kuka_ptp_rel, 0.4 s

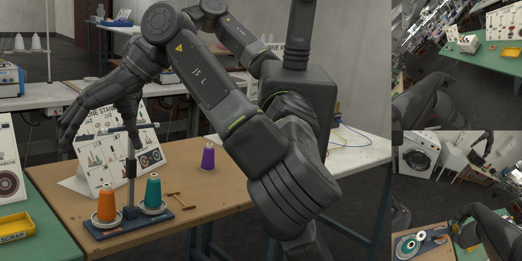R joints 129 28 -131 98 -22 44 119, 421 -46 336, -1 0 -100, -4 100 0, 16, tips 15 32 124, 24 62 125, 5 63 125, -10 42 56, -22 41 51. L joints 115 91 -74 121 84 -99 43, 332 433 452, 0 -1 -100, -96 -29 1, 96, tips 15 12 123, 21 -106 124, 4 -106 125, -13 -107 122, -28 -104 102. Torso joints 378. Base. Camera 93 1070 711, 12 -94 -32, -99 -15 7

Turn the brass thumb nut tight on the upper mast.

R: PTP_REL {A1 7.52, A2 -3.32, A3 -7.58, A4 6.73, A5 -1.04, A6 -12.92, A7 16.46}
R: GRIP(0.7)
L: PTP_REL {A1 0.01, A2 -0.10, A3 0.01, A4 0.00, A5 -0.01, A6 -0.06, A7 0.08}
